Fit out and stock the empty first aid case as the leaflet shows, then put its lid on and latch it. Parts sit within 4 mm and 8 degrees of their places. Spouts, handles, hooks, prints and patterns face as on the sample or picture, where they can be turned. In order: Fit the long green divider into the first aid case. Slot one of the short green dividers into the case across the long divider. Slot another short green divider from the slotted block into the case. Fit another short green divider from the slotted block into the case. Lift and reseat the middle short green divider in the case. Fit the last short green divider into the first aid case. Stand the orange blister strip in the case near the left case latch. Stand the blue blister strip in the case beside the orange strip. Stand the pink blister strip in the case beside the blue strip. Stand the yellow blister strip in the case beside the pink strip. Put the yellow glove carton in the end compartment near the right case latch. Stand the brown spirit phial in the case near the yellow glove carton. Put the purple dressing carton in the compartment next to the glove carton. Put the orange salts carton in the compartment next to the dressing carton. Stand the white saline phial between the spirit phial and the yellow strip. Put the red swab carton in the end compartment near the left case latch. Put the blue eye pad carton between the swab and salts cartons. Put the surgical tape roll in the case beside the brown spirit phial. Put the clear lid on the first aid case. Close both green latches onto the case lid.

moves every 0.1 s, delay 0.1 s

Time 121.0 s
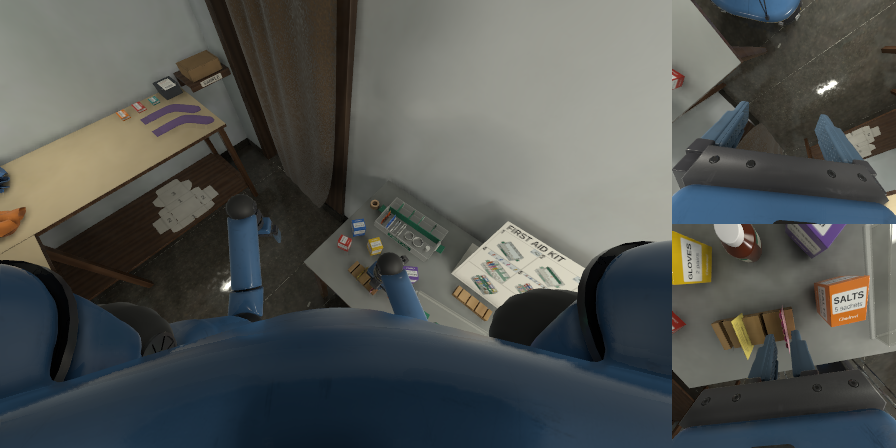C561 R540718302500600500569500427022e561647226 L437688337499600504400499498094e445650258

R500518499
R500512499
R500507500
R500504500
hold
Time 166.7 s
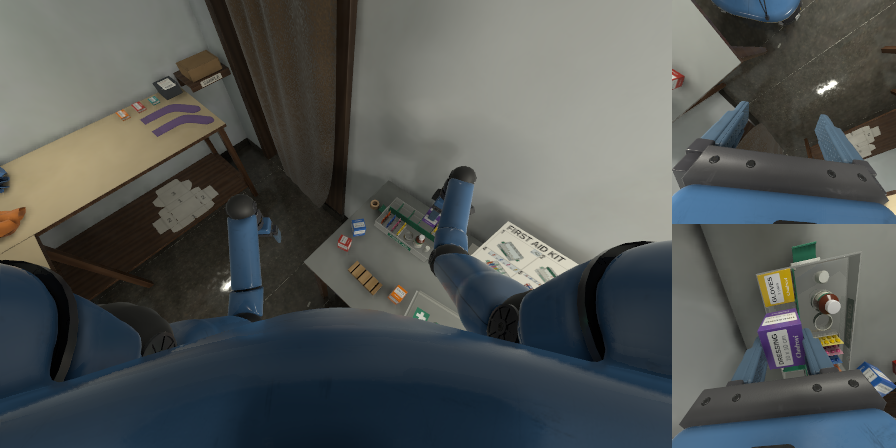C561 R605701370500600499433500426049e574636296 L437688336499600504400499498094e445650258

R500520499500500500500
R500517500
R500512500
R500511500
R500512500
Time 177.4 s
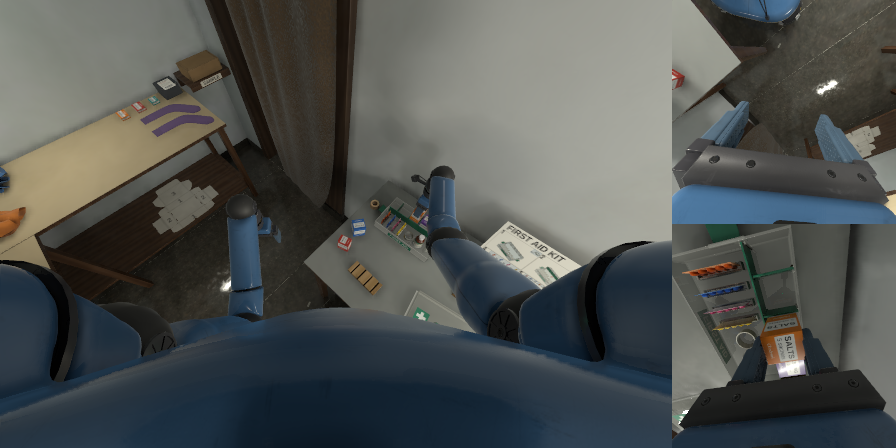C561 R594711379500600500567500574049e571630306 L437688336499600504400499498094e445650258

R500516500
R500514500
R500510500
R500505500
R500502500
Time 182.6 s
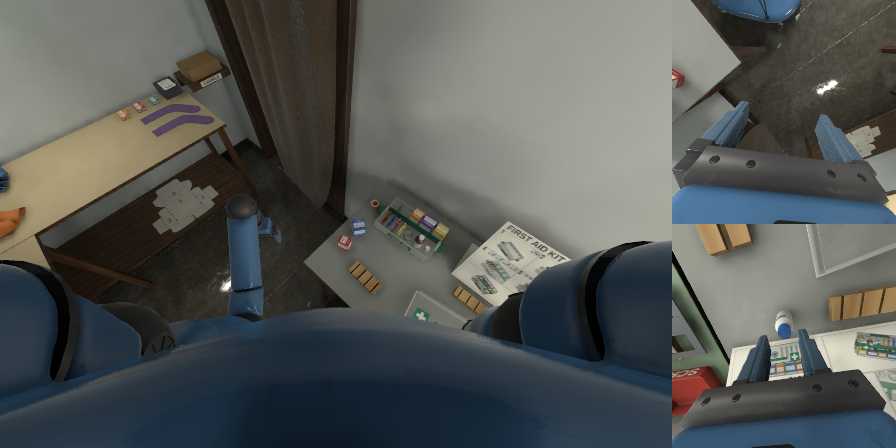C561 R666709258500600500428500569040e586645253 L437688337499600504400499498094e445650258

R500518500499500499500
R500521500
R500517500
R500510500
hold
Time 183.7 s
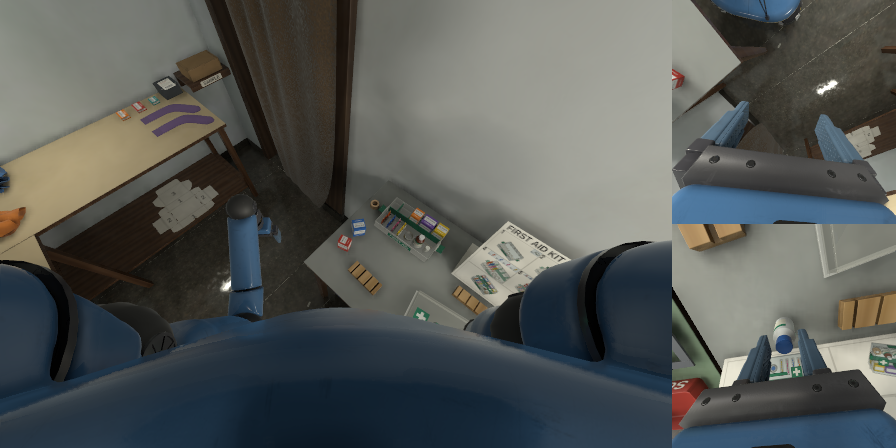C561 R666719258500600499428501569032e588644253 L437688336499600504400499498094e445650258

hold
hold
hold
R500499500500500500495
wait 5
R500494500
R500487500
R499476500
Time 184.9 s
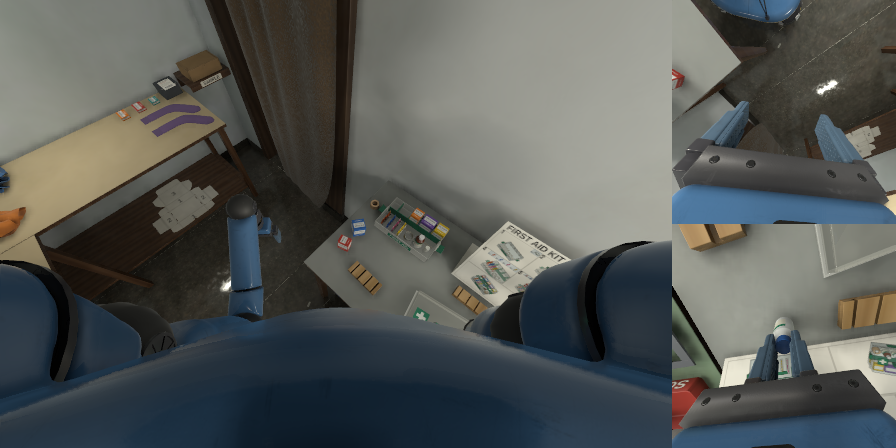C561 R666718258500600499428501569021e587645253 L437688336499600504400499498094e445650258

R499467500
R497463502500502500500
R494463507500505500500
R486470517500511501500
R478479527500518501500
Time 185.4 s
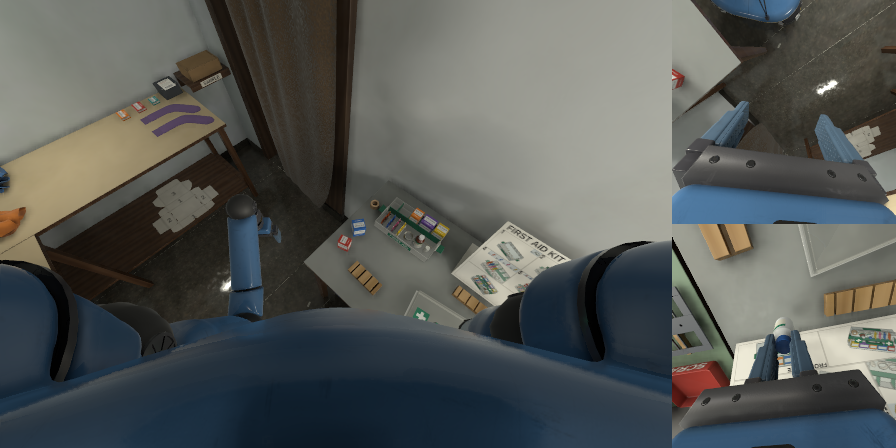C561 R664701259501600499430501572021e584646253 L437688337499600504400499498094e445650258

R470488537500524500500
R464495544501529500500
R461498547501531500500
R460498548501532500500
R460498547501532501500
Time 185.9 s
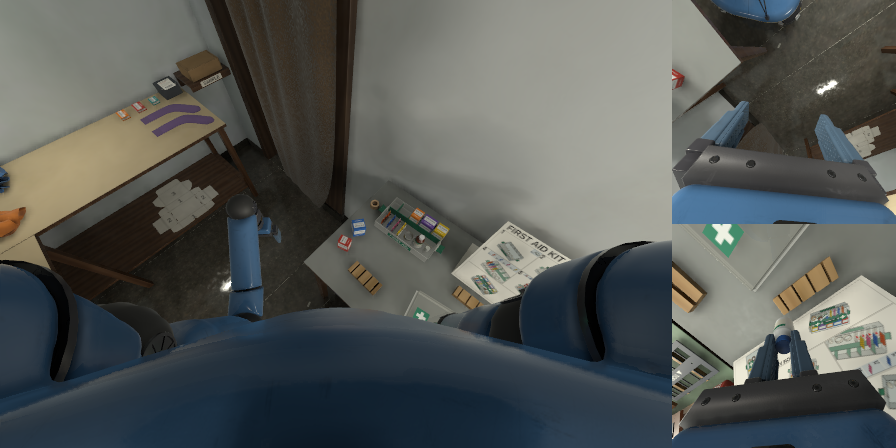C561 R648694280501600499471501596021e572649256 L437688336499600504400499498094e445650258

R461498547501532501500
R461498548501532500500
R461499548501532500500
R461498548501531501500
R461498548501531501500
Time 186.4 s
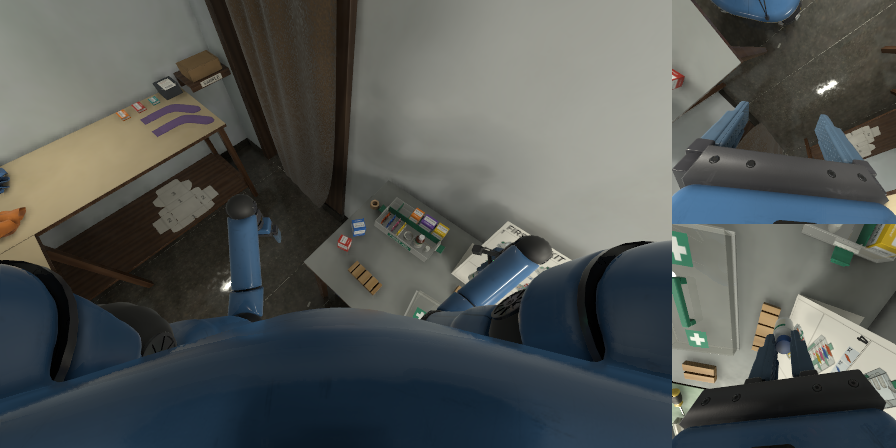C561 R626693307501600499532500595021e564650258 L437687337499600504400499498094e445650258

R461498548501532500500
R461498548501532500500
R461498548501532501500
R461498549501532501500
R461498548501531500500
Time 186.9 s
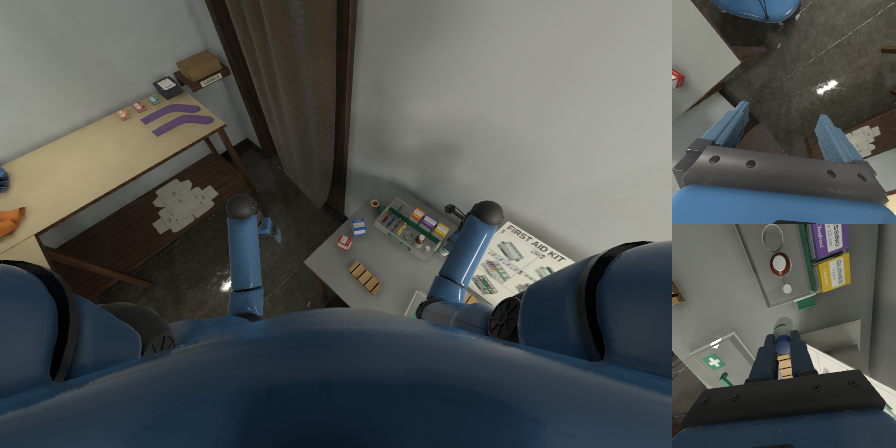C561 R604692333500600499580500560021e564649266 L437688337499600504400499498094e445650258

R463500547501530500500
R468505540501526501500
R475512531501521501500
R485523519500513500500
R493531510500506500500
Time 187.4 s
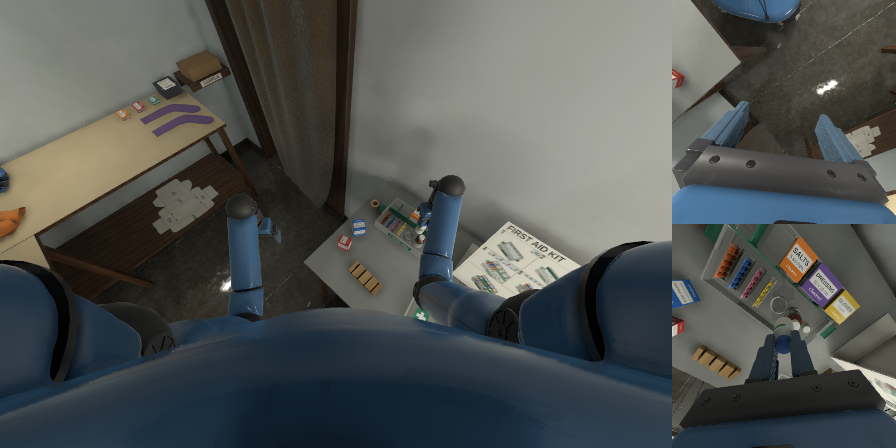C561 R586694355500600500599500512021e563645279 L437688336499600504400499498094e446650258

R498532503
R500530501501501500500
R500522500
R500513500
R500506500
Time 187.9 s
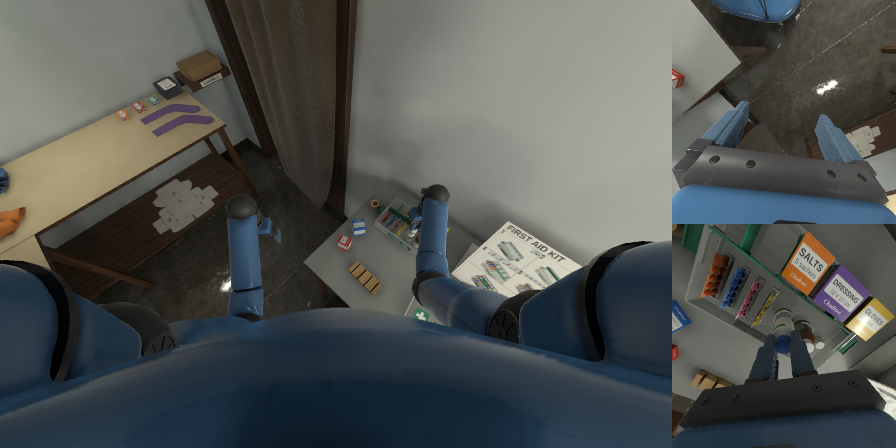C561 R584710358500600500600500506021e563645282 L437687336499600504400499498094e445650258

hold
hold
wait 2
R500501500
R500504501
R500506501
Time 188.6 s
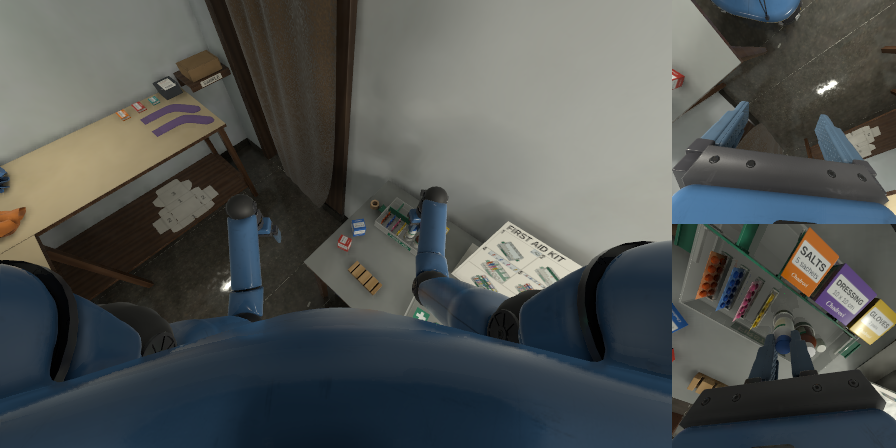C561 R584712358500600500600500506021e563645282 L437688336499600504400499498094e445650258

R500508501
R500509500501499501500
R500510500
R500508499500500500500
R500504500
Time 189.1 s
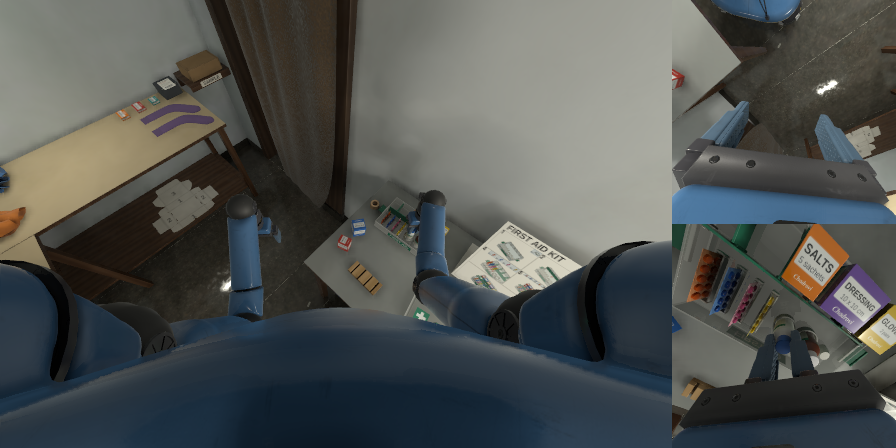C561 R584717359499600501600501507021e563644282 L437688336499600504400499498094e445650258

R500502500
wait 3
R500499499500500500511
hold
R500500500
hold
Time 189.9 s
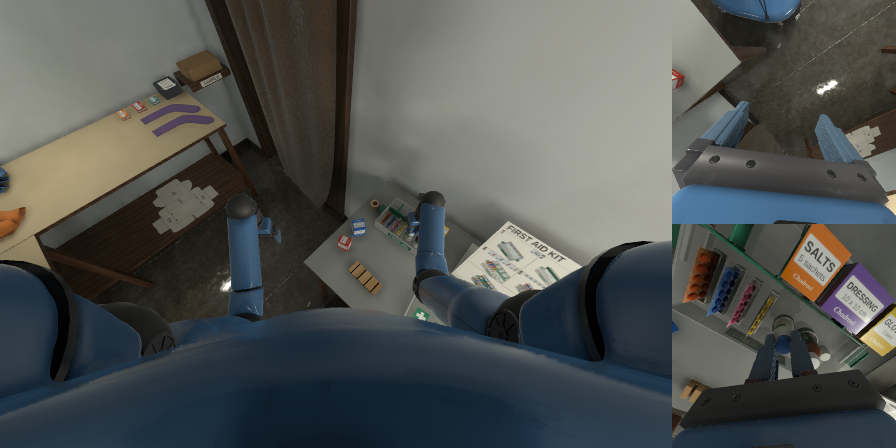C561 R584718359500600500600500506021e563644283 L437688336499600504400499498094e445650258

hold
hold
R500497500 L504501500500501500478
R500493500 L511502501500502500500
R499486499 L522505503500504500500
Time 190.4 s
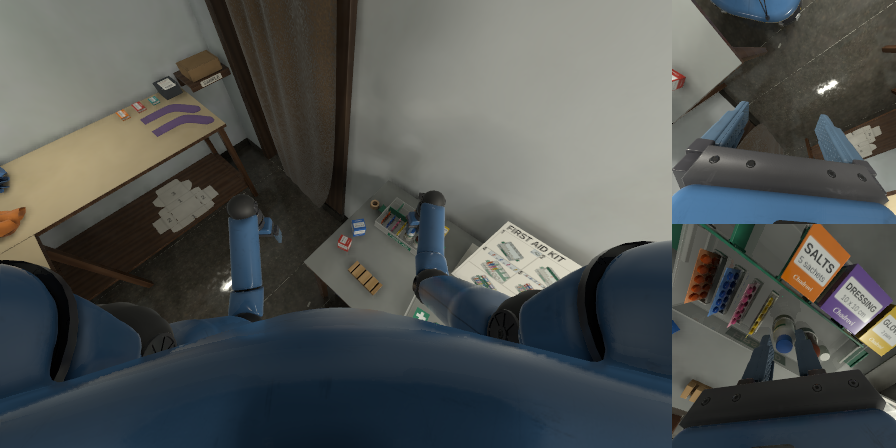C561 R584717359500600500600500506032e563644283 L438688337499600504400499499094e446650258

R499480497 L535508506499507500500
R499478495 L546511508499509500500
R499480493501500500500 L554512509499510500500
R499486492 L558513509499511500500
R499493492501500500500 L558513509499511499500
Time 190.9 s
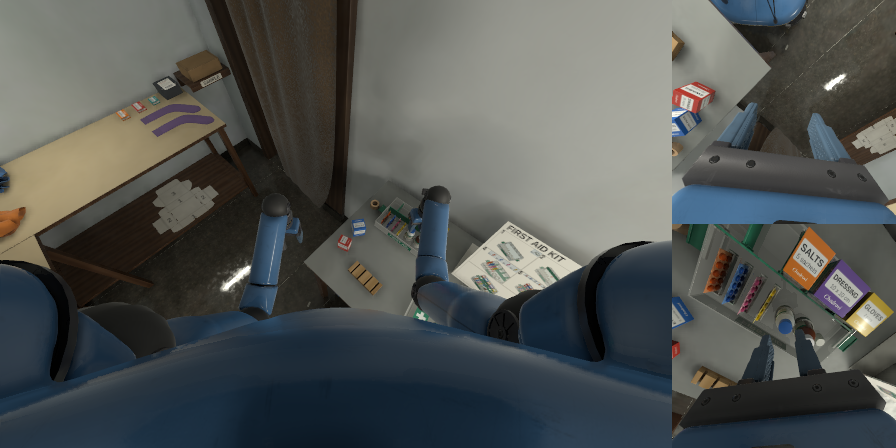C561 R584707356500600502600500506032e562646279 L462694340499600502401498514072e448650261

R499498494 L558513509500511499500
R499500497 L558513509500511499500
L558514510499512499500
L557514510499511499500
L551514508499510499500
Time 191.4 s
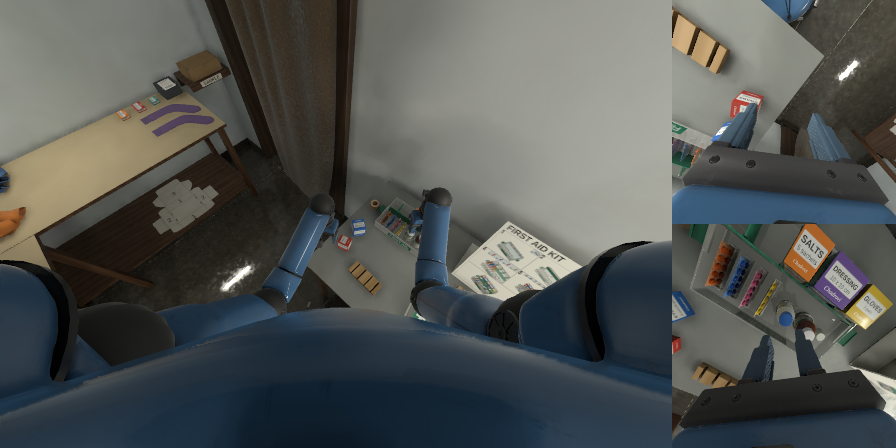C561 R583706354500600502600500506032e562647276 L494702345499600500406499535072e458647272

L542515507500508499500
L529513505500506499500
L515510502
L506506501
hold
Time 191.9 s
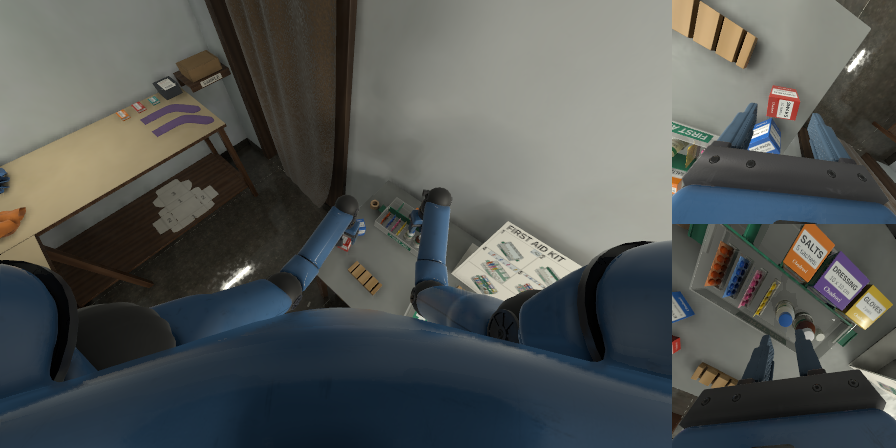C561 R583706354500600502600500506032e561647276 L510709347500600500411500545072e467642281

hold
hold
L500508500
L500517501
L500522501
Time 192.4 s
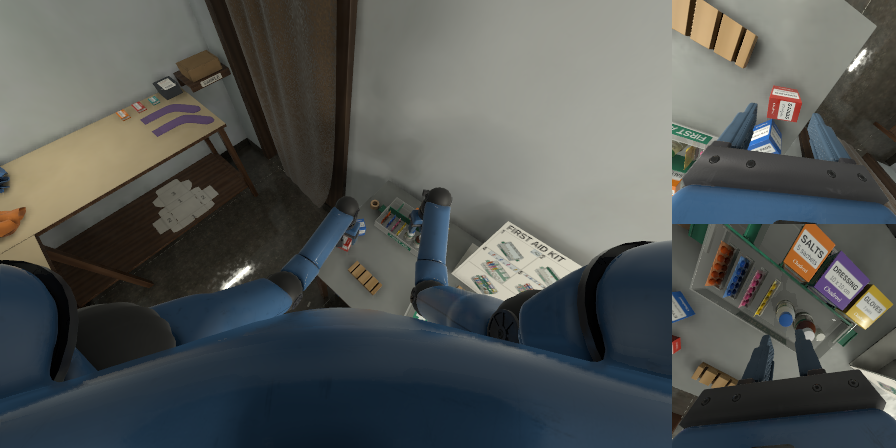C561 R583706354500600502600500506032e561647276 L511712348500600500411500545072e468642281

L500523501
L500518500
L500511500
L500505500
L500501500
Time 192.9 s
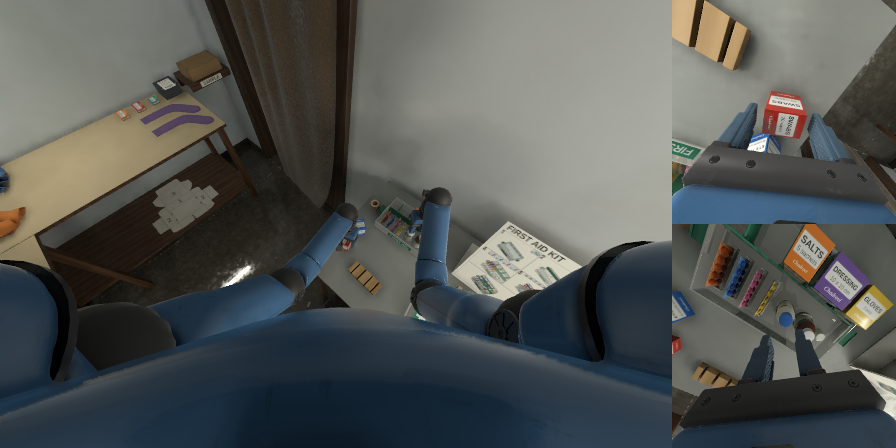C561 R583706354500600502600500506032e561647276 L511721348500600500411500545072e469640284

hold
L500500499500500500475
hold
hold
hold
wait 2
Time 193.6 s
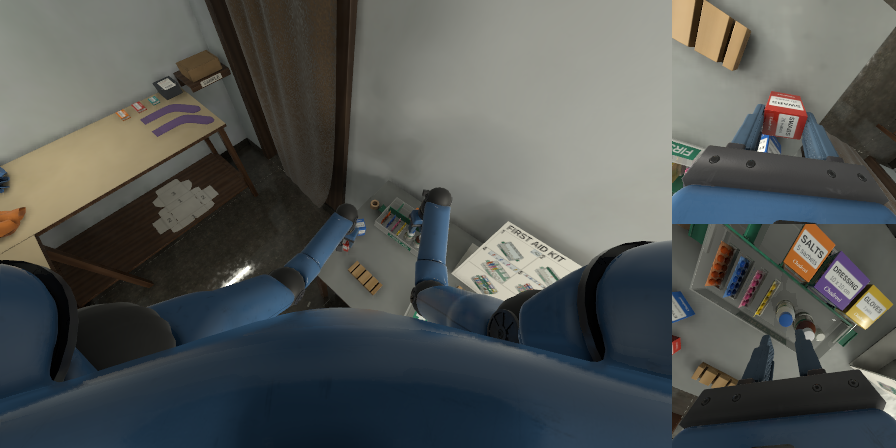C561 R583706354500600502600500506032e561647276 L511721348500600500411500545050e469640283

hold
hold
L500494500500500500497
L500486500
L500475500
L499466500
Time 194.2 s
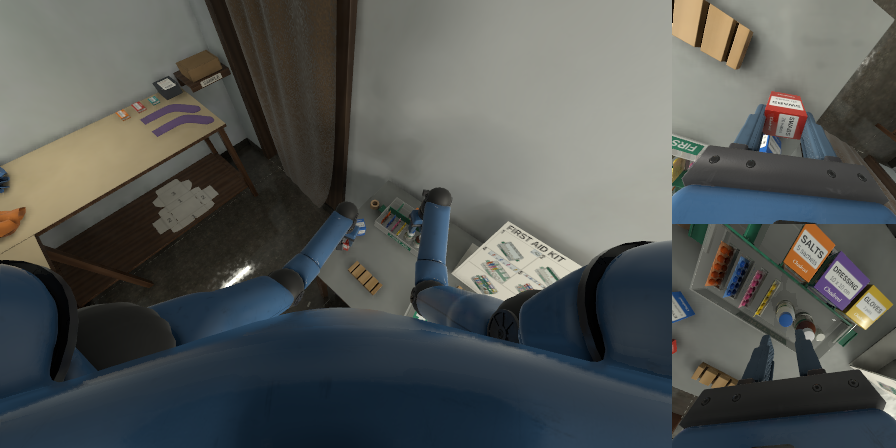C561 R583706354500600502600500506032e561647276 L511717348500600500411500545049e469641283

L495462499
L489463498500502500500
L477471497500504500500
L463481495500506501500
L449491492500508501500
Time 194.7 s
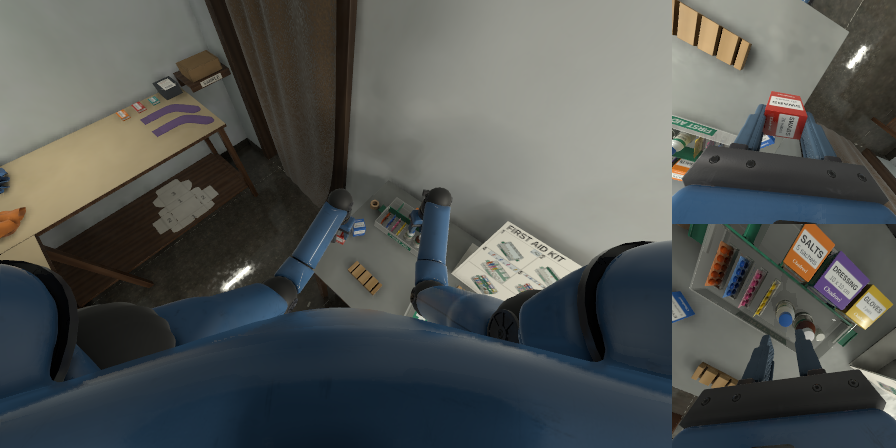C561 R583706354500600502600500506032e561647276 L500698347500600500414500550049e462645277

L441497491500509500500
L438499490499509500500
L438499490500509501500
L438500490500510501500
L438500491500510501500
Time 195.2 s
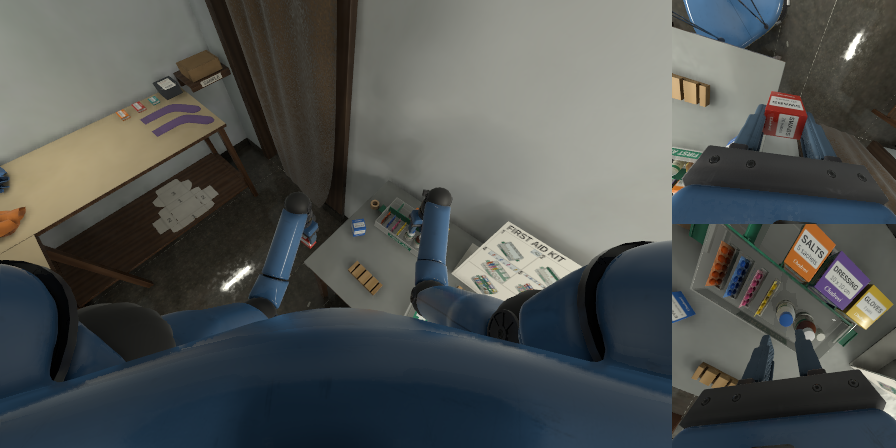C561 R583706354500600502600500506032e562647276 L471697342500600500423500563049e452649266

L438500491500510501500
L438500491500510501500
L438500491500509501500
L438500490500509501500
L443500491500509501500
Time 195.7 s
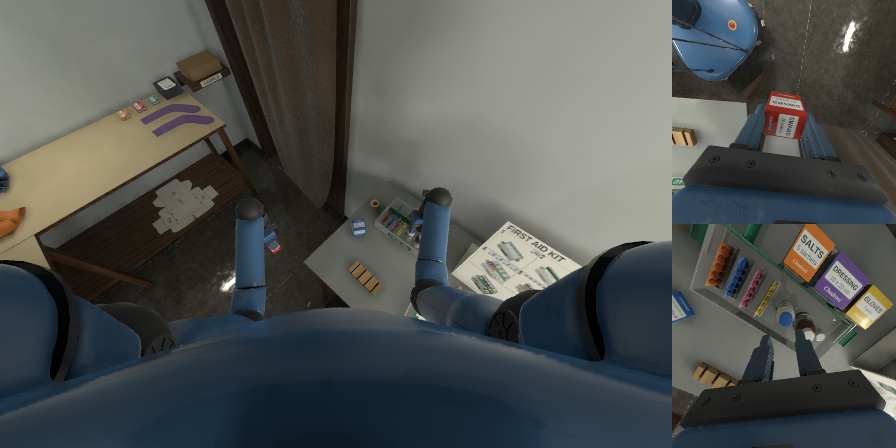C561 R583706354500600502600500506032e562647276 L436697337500600500436500577049e446650259

L449499493499508501500
L463499496499506501500
L477500497500504501500
L489501499
L496500500
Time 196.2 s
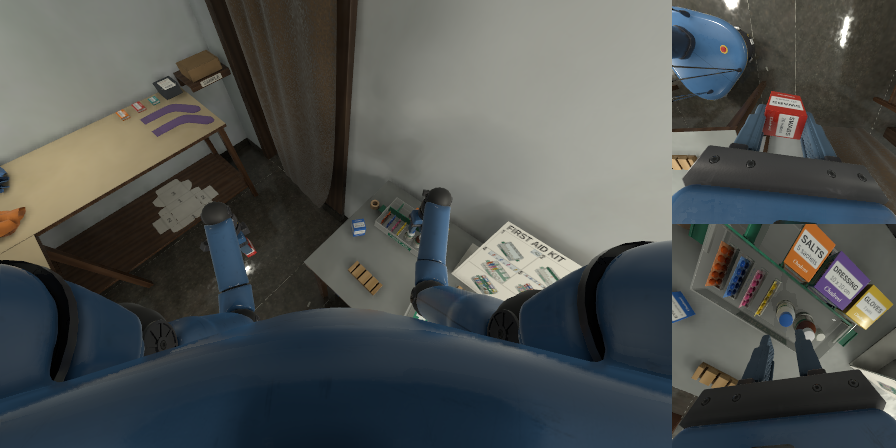C561 R583706354500600502600500506032e562647276 L416697334500600500445500584049e442650260

hold
hold
hold
B500500496
B501500489
B502500481
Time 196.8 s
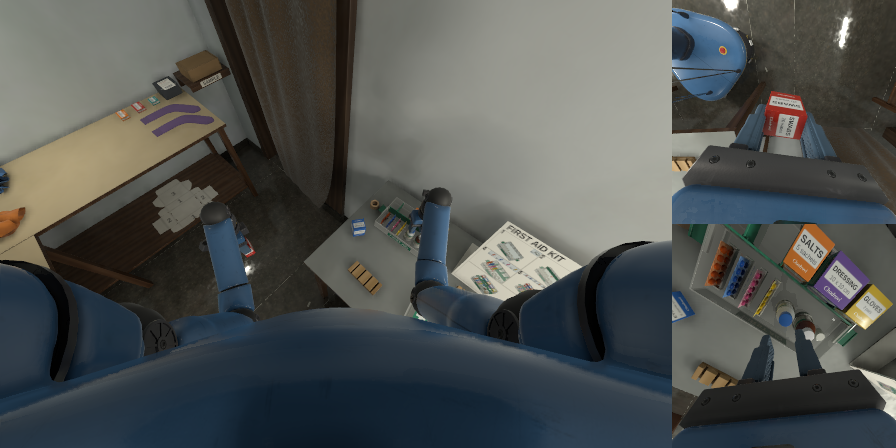C561 R583706354500600502600500506032e562647276 L415697334499600500445500584049e442650260

B502500473
B502499466
B503499459
B503499453
B503500447
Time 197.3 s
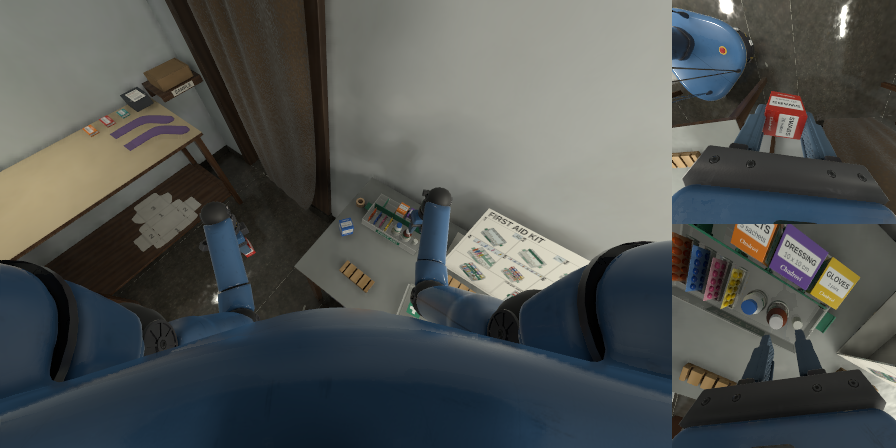C561 R583706354500600502600500506032e563647275 L415697334499600500445500584049e443650261

B504499441
B505499435
B505499431
B505499428
B505499425
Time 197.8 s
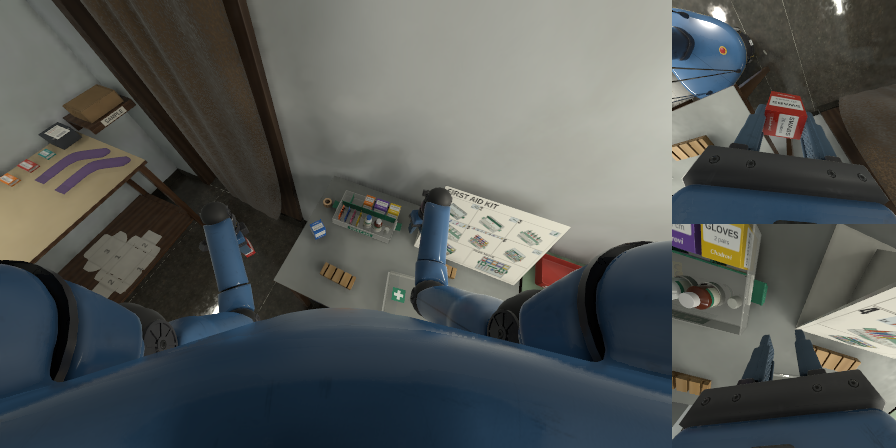C561 R583706354500600502600500506032e562647276 L415697334499600500445500584049e442650260

B505499423
B505499420
B506499419
B506499420
B505499420
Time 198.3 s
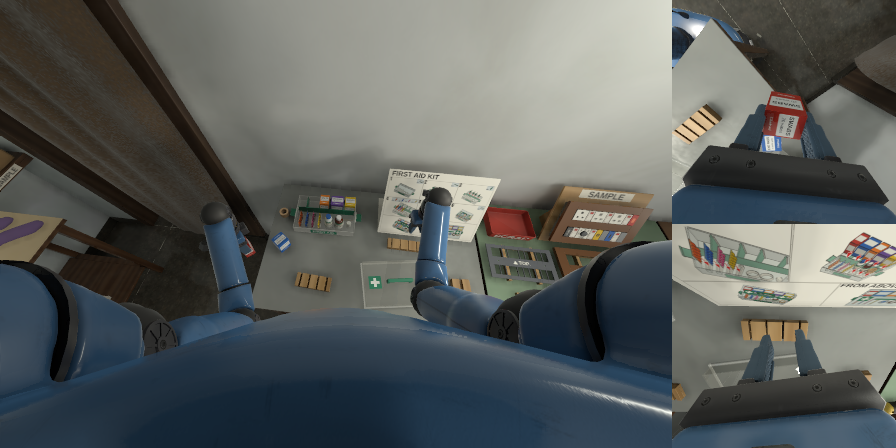C561 R583706354500600502600500506032e562647276 L415697334499600500445500584049e442650260

B505498421
B505499423
B505499426
B505499430
B505499434
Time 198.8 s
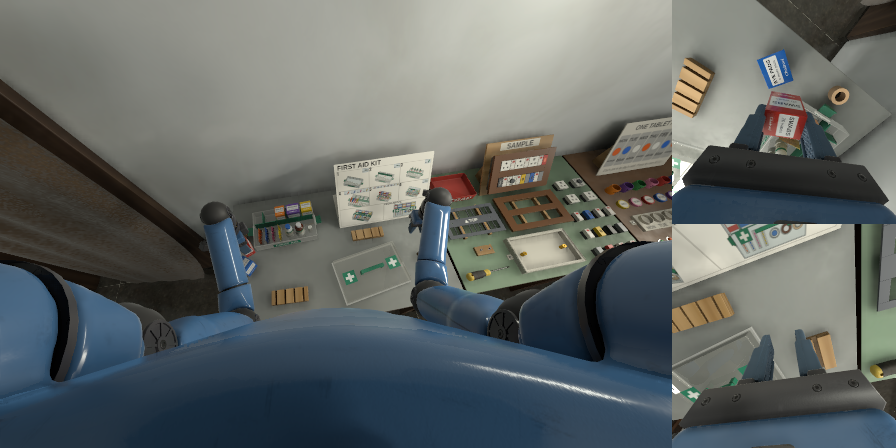C561 R583706354500600502600500506032e561647276 L415697334499600500445500584049e442650260

B504499439
B504499444
B504499450
B503500456
B502500463
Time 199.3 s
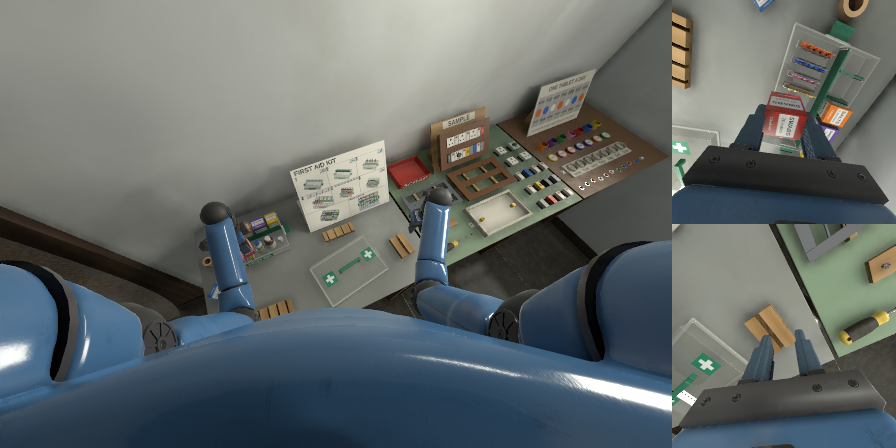C561 R583706354500600502600500506032e561647276 L415697334499600500445500584049e442650260

B502500470
B502500478
B501500486
B500500493
hold
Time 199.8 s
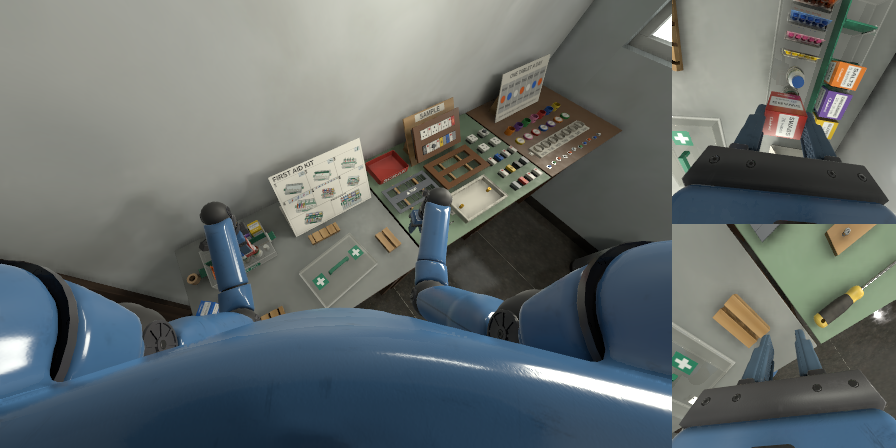C561 R583706354500600502600500506032e561647276 L415697334499600500445500584049e442650260

hold
L493500499
L484500499
L471500500
L460500499
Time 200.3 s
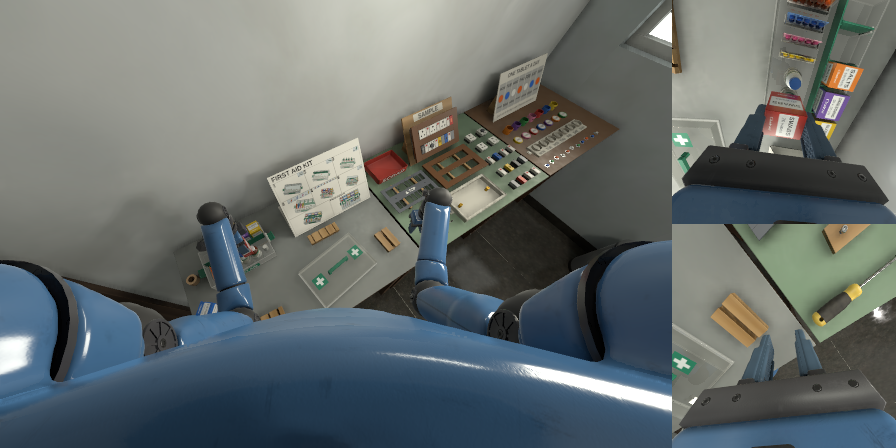C561 R583706354500600502600500506032e561647276 L412697334499600500445500584049e441650261

L450500498500501500500
L444500498
L442500498
L444501498
L451505499500501501500
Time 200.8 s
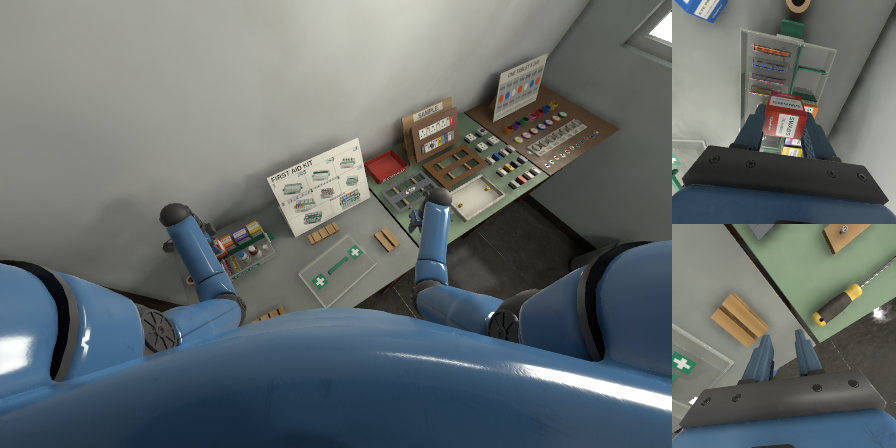C561 R583706354500600502600500506032e562647276 L384697334500600500446500584049e431647269

L460510499
L473516499
L485519499
L495516500
L499510500
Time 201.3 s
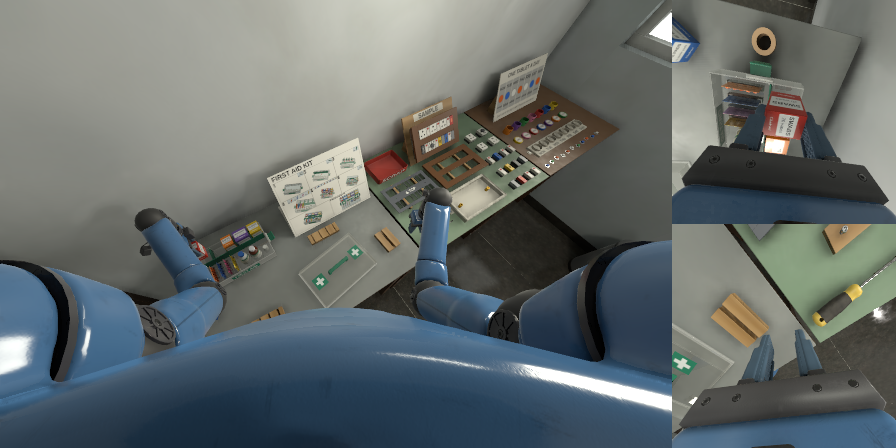C561 R583706354500600502600500506032e562647276 L365704333500600500447500585049e420642275

L500505500
hold
hold
L500502500
L500504501500499500500
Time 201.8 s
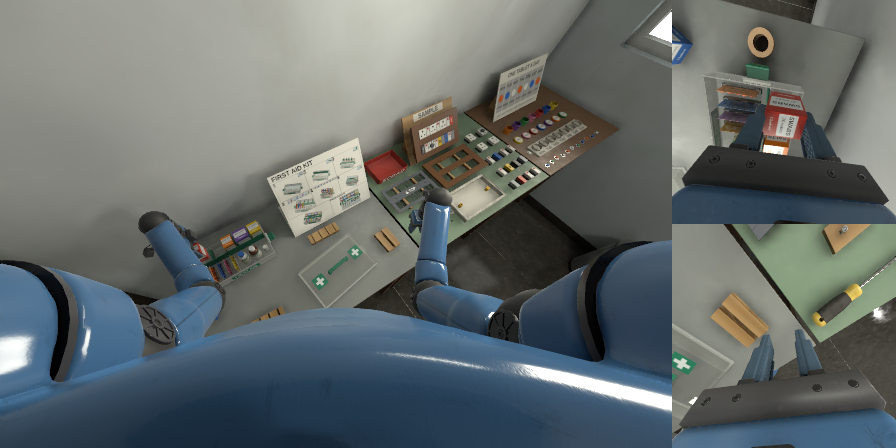C561 R583706354500600502600500506032e562647276 L365707333499600500447500585049e420642276

L500506501
L501507500
L501510500
L500512500
L500514500
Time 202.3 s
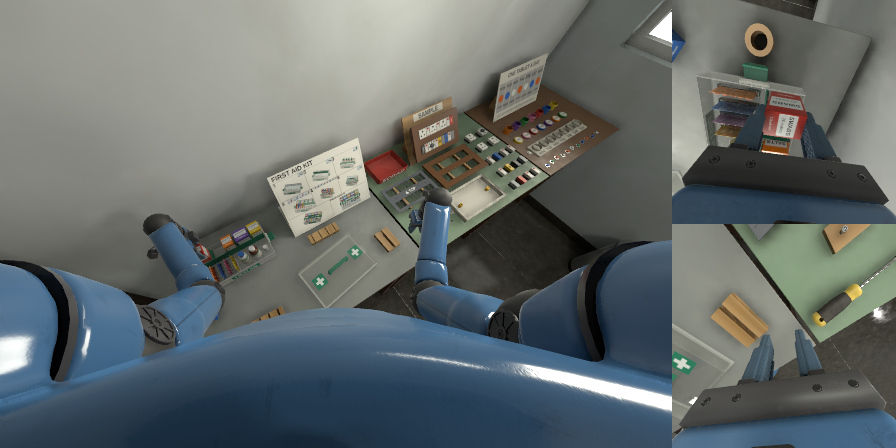C561 R583706354500600502600500506032e561647276 L365712334499600500446500584049e420642276

L500515500
L500514499
L500512499
L500508500
L500504500
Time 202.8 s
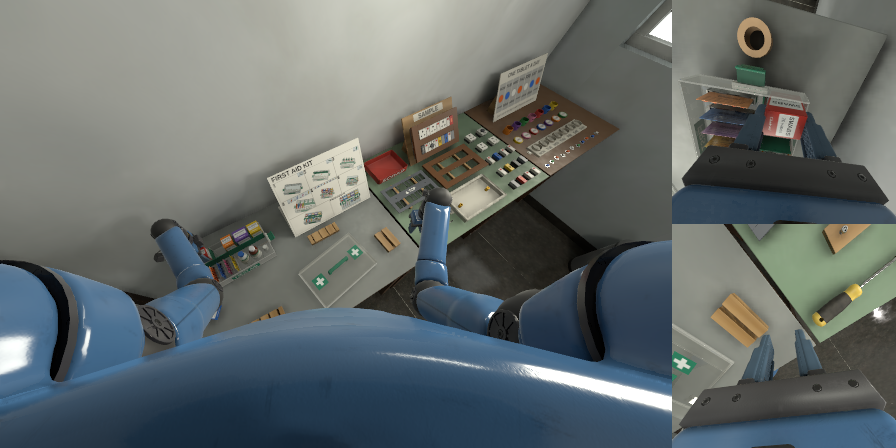C561 R583706354500600502600500506032e562647276 L365719333499600500446500584049e419641277

hold
L500500500
hold
hold
L500500500500500500511
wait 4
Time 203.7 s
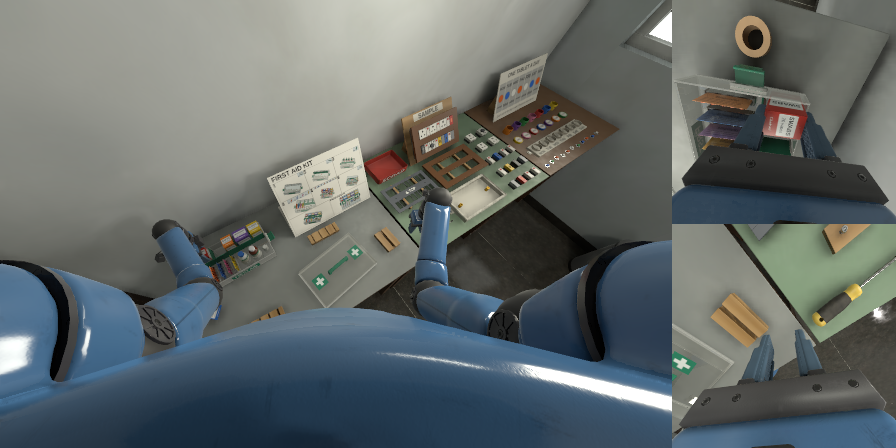C561 R583706354500600502600500506032e561647276 L365720334499600500446500584053e418641278

hold
L500499500
L500494499
L500487499
L501478498500499500500
L502472495500498499512
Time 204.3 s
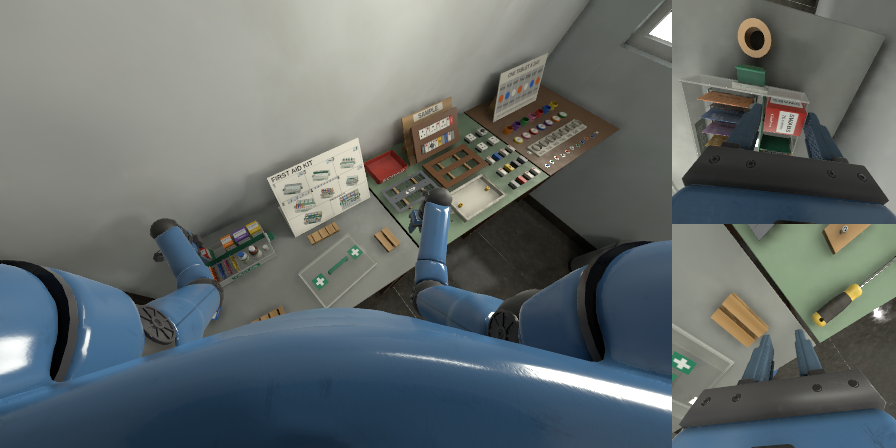C561 R583706354500600502600500506032e562647276 L365717333499600500446500584060e419641277

L505473486500493499500
L508477474500487500500
L512487460500481500500
L515495450500477500500
L517500444500474500500
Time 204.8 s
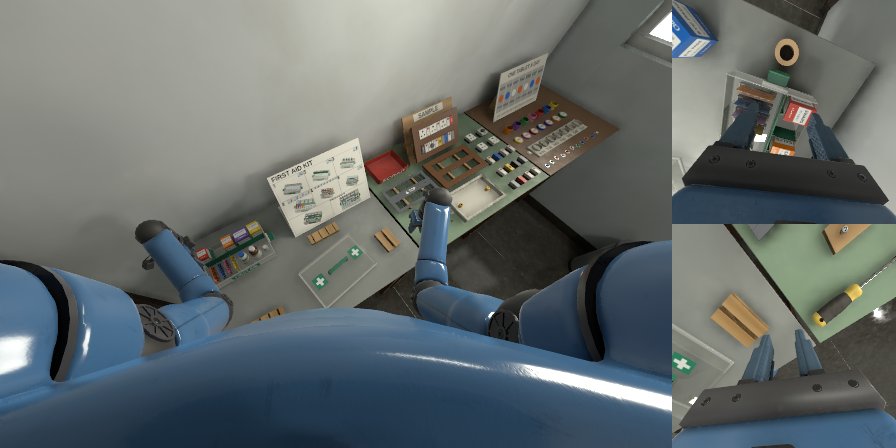C561 R583706354500600502600500506032e562647276 L368705322499600500431499572072e426646267

L518501442500472500500
L518502443499472499500
L517504446499474500500
L514506455499478500500
L510508465500483500500
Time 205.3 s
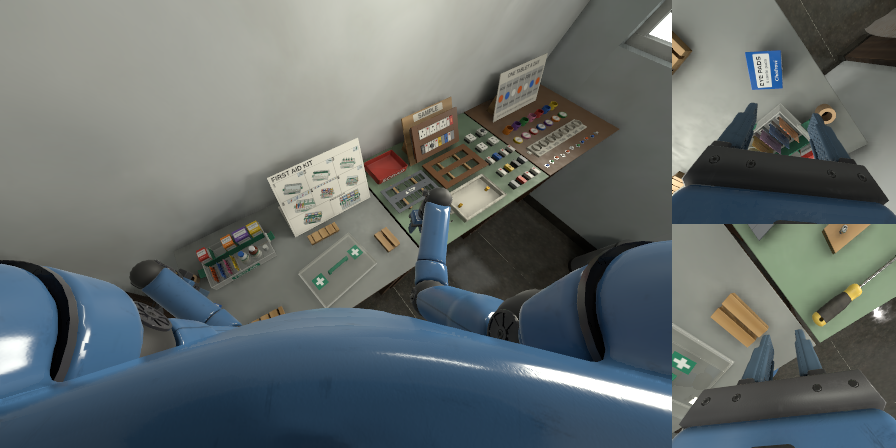C561 R583706354500600502600500506032e561647276 L377705291499600500404499529072e445651249

L506509479500490500500
L503508490499495500500
hold
L500501499
hold
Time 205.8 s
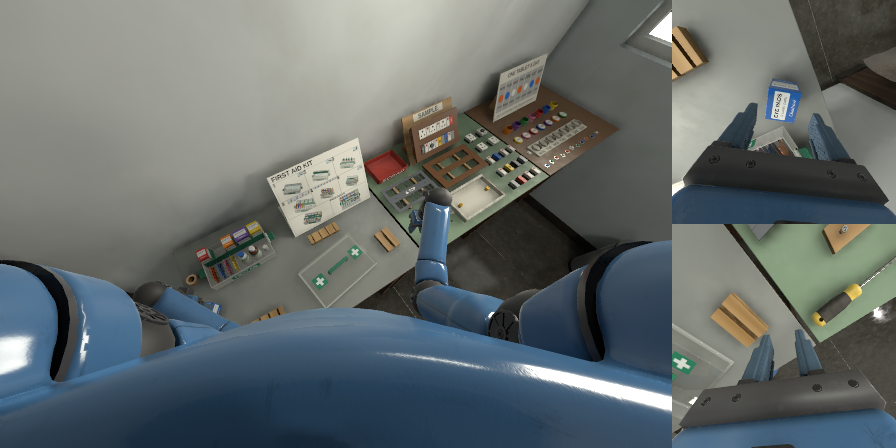C561 R583706354500600502600500506032e561647276 L380709281499600500401499511072e452651245

hold
L501507499
L502515499500500499500
L501521499
L500523500
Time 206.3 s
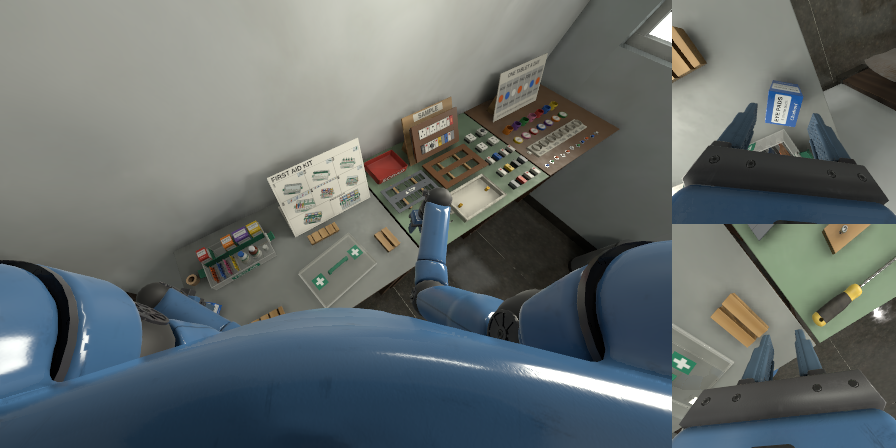C561 R583706354500600502600500506032e561647276 L381714280500600500401500511072e452651245

L500519500
L501512500
L500505500
hold
hold
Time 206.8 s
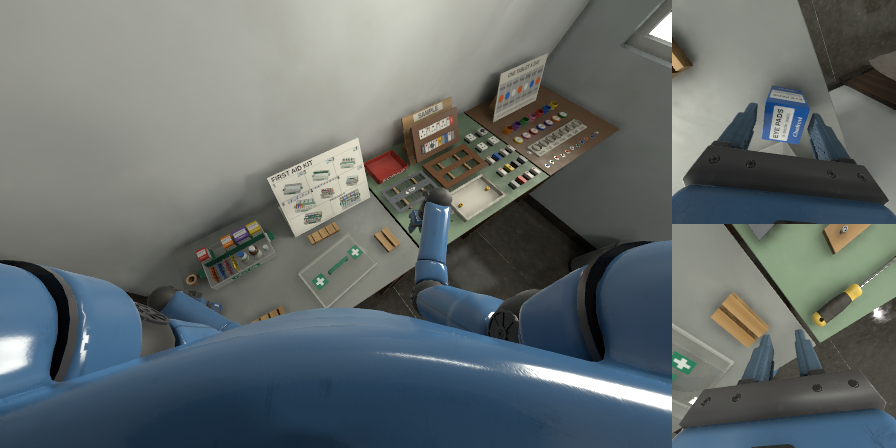C561 R583706354500600502600500506032e562647276 L381721280500600500401500511072e452651245

L500500499501500500475
hold
L500500500500500500500
hold
hold
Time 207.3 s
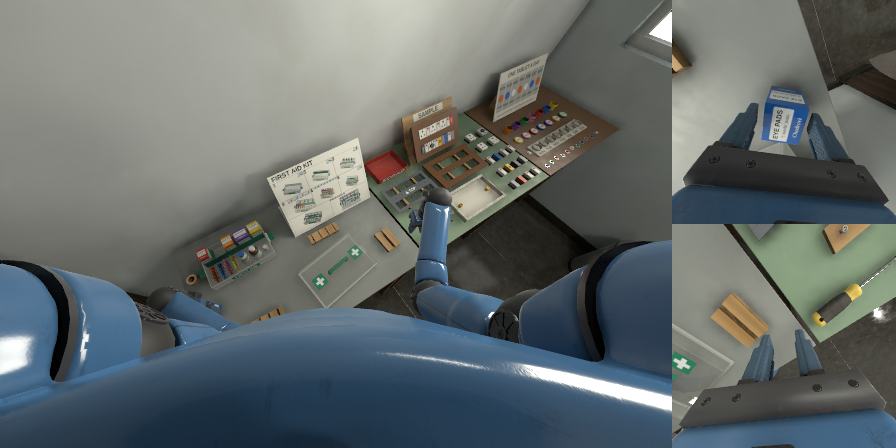C561 R583706354500600502600500506032e562647276 L381721280500600500401500511055e452651245

hold
hold
L500499500500500500497
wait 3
L500494500
L500487500
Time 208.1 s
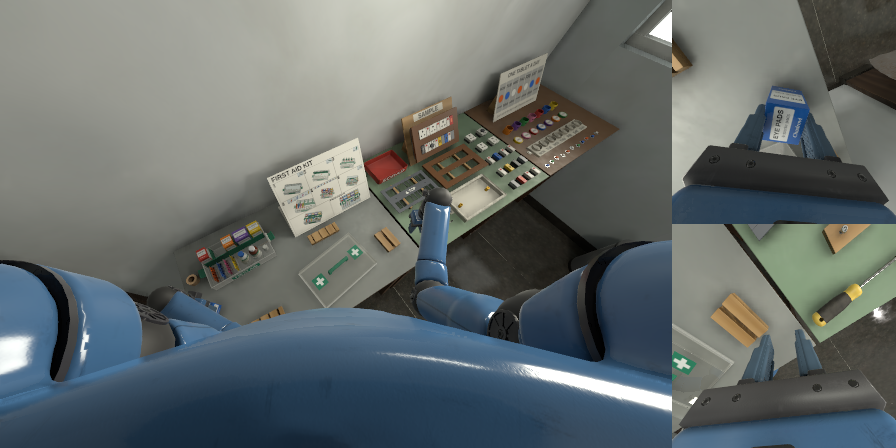C561 R583706354500600502600500506032e562647276 L381720280500600500401500511049e452651245

L501477500
L501468500
L500463501500498500500
L500462505500494500500
L499469513500487500500
